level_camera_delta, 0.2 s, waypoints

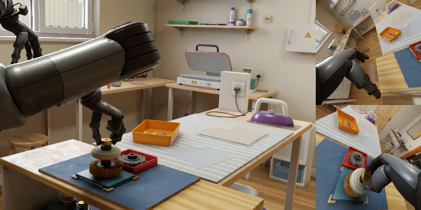R -141 314 1022, -1 100 0, 83 1 56, 28, tips 16 23 123, 25 68 124, 6 67 124, -13 42 57. L -419 98 1144, 0 100 0, -30 0 -95, 96, tips 17 13 122, 29 -106 123, 6 -107 125, -18 -107 121. Camera 1291, 1 19 98, 100 -4 0

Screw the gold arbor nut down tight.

R500501500499553498486t502513498i500494499m500493498r500501499 L500500501500500500500
